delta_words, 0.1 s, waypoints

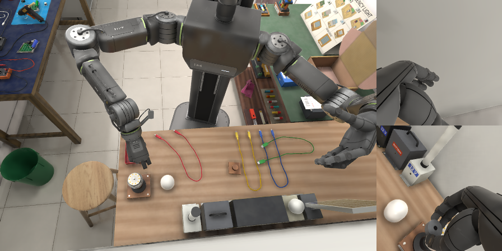R -114 722 253, 0 100 0, 38 0 -93, 17, tips 12 25 104, 20 55 105, 5 54 104, -8 35 47, -18 35 42. L 280 334 171, -99 -10 7, 10 -33 94, 81, tips 13 10 103, 18 -89 104, 3 -89 105, -11 -90 102, -24 -88 86. Base. Camera 898, 5 88 48, 100 -6 0

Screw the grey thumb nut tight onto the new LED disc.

R left 40 down 10 near 60 ccw 6 close 14t501513496i499493498m501494497r500499501l501499501 L near 1 B500500500
